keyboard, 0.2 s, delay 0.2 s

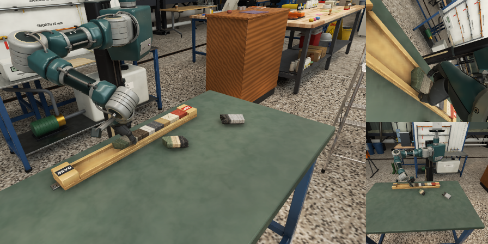R -206 464 723, 26 92 28, -73 0 69, 29, tips 15 16 124, 15 76 125, 6 45 62, -11 43 56, -22 42 51. Base. Camera 504, -1 49 87, 100 3 0

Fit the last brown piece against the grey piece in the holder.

> d1 r1 z2 thumb -1 -5 0 index -1 5 0
